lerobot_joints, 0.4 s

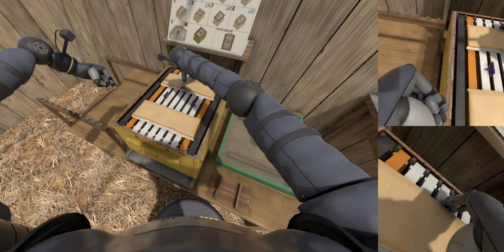R joints 81 -10 -81 30 41 -74 69, 736 1 264, -1 -4 -100, 91 -40 0, 96, tips 15 -19 118, 21 112 121, 4 114 121, -13 114 118, -28 111 97. L joints 80 64 -74 82 108 -66 29, 579 311 360, -27 -59 -76, -95 4 30, 0, tips 21 -44 80, 18 -48 125, 6 -43 75, -10 -40 66, -22 -39 60. Torso joints 592. Base. Head 0 54. Camera 123 0 725, 58 0 -81, 0 -100 0
{"right_j1.pos": 80.9, "right_j2.pos": -10.1, "right_j3.pos": -80.7, "right_j4.pos": 30.5, "right_j5.pos": 40.8, "right_j6.pos": -74.4, "right_j7.pos": 68.9, "right_grip.pos": 100, "right_thumb_x.pos": 15.2, "right_thumb_y.pos": -19.2, "right_thumb_z.pos": 118.5, "right_index_x.pos": 21.2, "right_index_y.pos": 112.5, "right_index_z.pos": 121.3, "right_middle_x.pos": 4.2, "right_middle_y.pos": 113.5, "right_middle_z.pos": 121.1, "right_ring_x.pos": -12.9, "right_ring_y.pos": 113.9, "right_ring_z.pos": 117.7, "right_little_x.pos": -28.3, "right_little_y.pos": 111.4, "right_little_z.pos": 97.3, "left_j1.pos": 79.6, "left_j2.pos": 64.3, "left_j3.pos": -73.8, "left_j4.pos": 82.5, "left_j5.pos": 108.2, "left_j6.pos": -66.2, "left_j7.pos": 28.6, "left_grip.pos": 0, "left_thumb_x.pos": 20.8, "left_thumb_y.pos": -44.3, "left_thumb_z.pos": 80.2, "left_index_x.pos": 17.7, "left_index_y.pos": -48.1, "left_index_z.pos": 124.7, "left_middle_x.pos": 6.1, "left_middle_y.pos": -43.5, "left_middle_z.pos": 74.5, "left_ring_x.pos": -9.9, "left_ring_y.pos": -40.0, "left_ring_z.pos": 66.1, "left_little_x.pos": -22.3, "left_little_y.pos": -38.6, "left_little_z.pos": 59.7, "t1.pos": 591.6, "forward.pos": 0.0, "left.pos": 0.0, "turn_left.pos": 0.0, "pan.pos": 0.1, "tilt.pos": 54.3}

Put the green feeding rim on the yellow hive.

{"right_j1.pos": 85.5, "right_j2.pos": -2.5, "right_j3.pos": -82.4, "right_j4.pos": 45.1, "right_j5.pos": 45.8, "right_j6.pos": -80.1, "right_j7.pos": 69.4, "right_grip.pos": 100, "right_thumb_x.pos": 14.8, "right_thumb_y.pos": -20.7, "right_thumb_z.pos": 117.9, "right_index_x.pos": 21.4, "right_index_y.pos": 117.3, "right_index_z.pos": 117.9, "right_middle_x.pos": 4.2, "right_middle_y.pos": 114.7, "right_middle_z.pos": 120.2, "right_ring_x.pos": -12.8, "right_ring_y.pos": 115.0, "right_ring_z.pos": 116.8, "right_little_x.pos": -28.6, "right_little_y.pos": 112.4, "right_little_z.pos": 96.8, "left_j1.pos": 80.6, "left_j2.pos": 65.3, "left_j3.pos": -74.4, "left_j4.pos": 85.7, "left_j5.pos": 105.2, "left_j6.pos": -65.5, "left_j7.pos": 33.1, "left_grip.pos": 0, "left_thumb_x.pos": 20.7, "left_thumb_y.pos": -44.4, "left_thumb_z.pos": 80.2, "left_index_x.pos": 17.7, "left_index_y.pos": -48.1, "left_index_z.pos": 124.9, "left_middle_x.pos": 6.2, "left_middle_y.pos": -43.1, "left_middle_z.pos": 74.8, "left_ring_x.pos": -9.9, "left_ring_y.pos": -40.0, "left_ring_z.pos": 66.0, "left_little_x.pos": -21.8, "left_little_y.pos": -38.9, "left_little_z.pos": 60.5, "t1.pos": 588.7, "forward.pos": 0.0, "left.pos": 0.0, "turn_left.pos": 0.0, "pan.pos": 0.0, "tilt.pos": 54.3}
